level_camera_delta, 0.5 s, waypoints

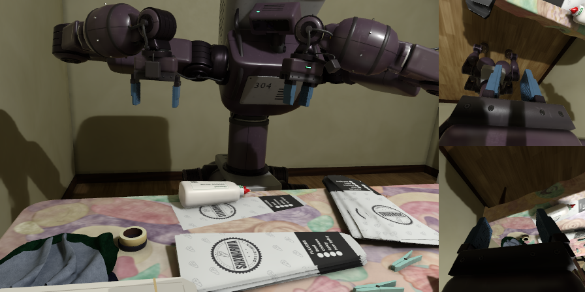R -149 116 796, -2 100 -1, 100 2 -2, 84. L 208 108 860, -8 100 -5, -95 -9 -31, 37. Camera 313, 1 27 96, 100 -5 0

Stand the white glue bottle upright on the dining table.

R609546432495564503500 L499502497492477517495
